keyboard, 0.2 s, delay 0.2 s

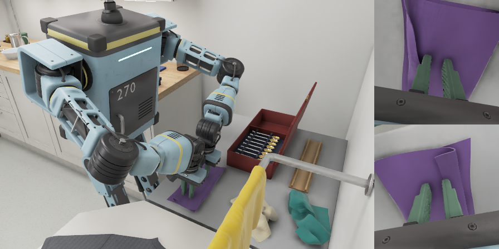R -16 734 764, -7 100 4, -86 -8 51, 18. L 44 734 872, -8 100 5, 85 10 -52, 18. Base. Camera 750, -1 50 86, 100 2 0

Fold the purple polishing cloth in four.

R> a4 w2 l1 z16 L> a3 f1 w1 l1 z16
